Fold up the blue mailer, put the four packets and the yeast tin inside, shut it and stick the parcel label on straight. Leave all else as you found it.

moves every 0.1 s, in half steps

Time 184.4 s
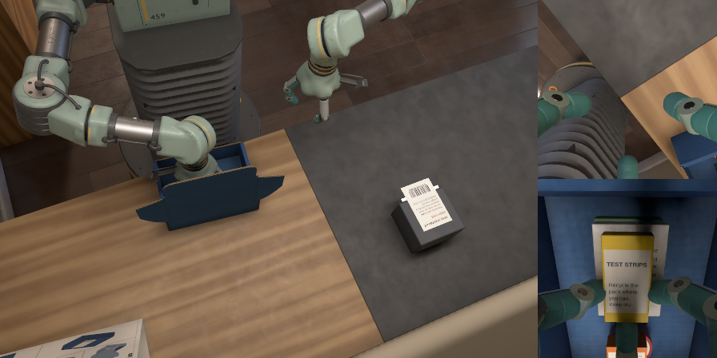C566 R480783364500600500523500597032t500474646i522513646m483509644e411714375 L544755406500600500531500405063t500540646i534480646m466481646e589707459

hold
hold
Rt500509497i492492496m503497498 L503490478498510502500t500496500i496502500m504502500
Rt500503499i498497499m501499499 L509482457495522505500t500490500i492505500
R498496502t500499500i501500500m499501500 L514474435493532507500t500496500i496502500
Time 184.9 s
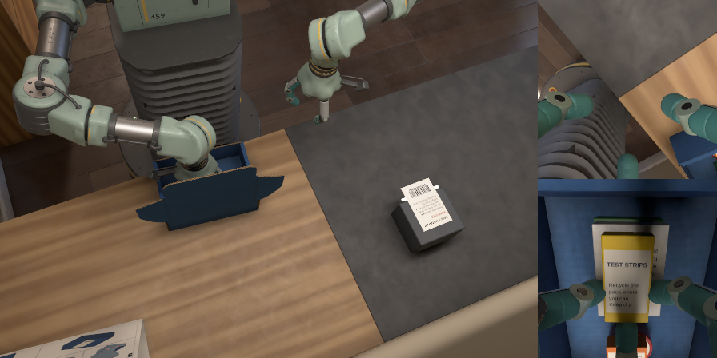C566 R480783364500600500523500597033t500473646i522513646m482510645e411714375 L544754404499600499528499404056t500536646i531482646m468482646e588706458

R498488502t500498500i502501500m498501500 L514470425491536507500t500496500i496502500m504502500
R498466502t500497500i503501500m497502500 L508466422489538506500t500497500i497502500
R498440502t500496500i504502500m495503500 L497464425489540506500m503502500
R496408501t500491500i508504500m489506501 L485460429487540508500t500499500
